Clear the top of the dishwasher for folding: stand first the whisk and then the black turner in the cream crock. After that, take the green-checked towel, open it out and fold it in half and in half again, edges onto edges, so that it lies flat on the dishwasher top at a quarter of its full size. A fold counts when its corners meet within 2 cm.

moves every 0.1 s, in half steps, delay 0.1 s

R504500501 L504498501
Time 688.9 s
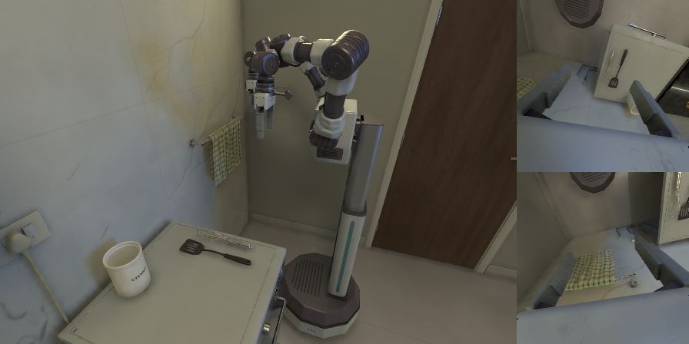C529 R498580560500600500466500406104e555512587 L508577465500600500465500406104e562510432

hold
L502500498502500502500
L500500492504502501500
L501502484507504503500
L499504478509506504500
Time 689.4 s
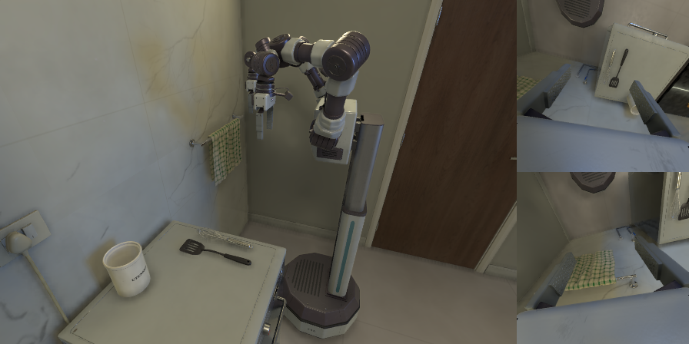C529 R499580560500600500466500406104e555512587 L508577464500600502465502406104e562511430

R504498501 L496508470511510504500e510522469
L495512466513512505500e511526465
L494516462516512507500e513534456
L495522458518514507500e512544450
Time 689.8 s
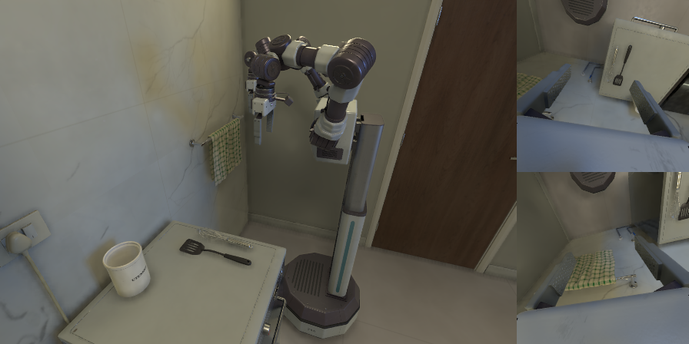C529 R499580560500600500466500406104e555512587 L506579458497599511459508409104e565516423

L493530455520518508500e509552447
L491538455520520510500
L491546457521524512500
L490556463521528512500
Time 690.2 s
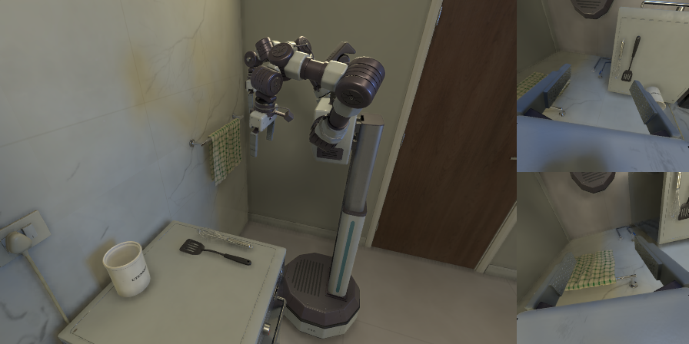C529 R499580560500600500466500406104e555512587 L504586448494596526447519418104e568528412

L488566470521530514500
L487574478521534514500
L485580489520538516500e477590456
L482586502520542518500e467596460
